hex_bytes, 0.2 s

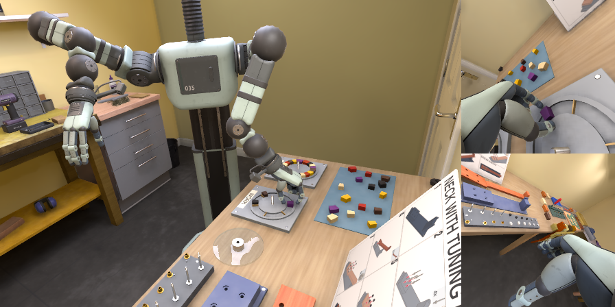R -356 254 602, 0 100 0, 1 0 -100, 81, tips 13 -10 103, 18 89 104, 3 90 105, -11 90 102. L 132 501 682, 0 100 0, -99 0 15, 16, tips 13 -19 104, 13 -59 105, 6 -37 56, -8 -34 50. Base. Camera 526, -4 43 90, 100 9 0

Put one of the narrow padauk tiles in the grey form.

8008008008008008000008008008008008008008008008008008008007FC8017F4800800800C8880080080080080080080080682380180281E800800800
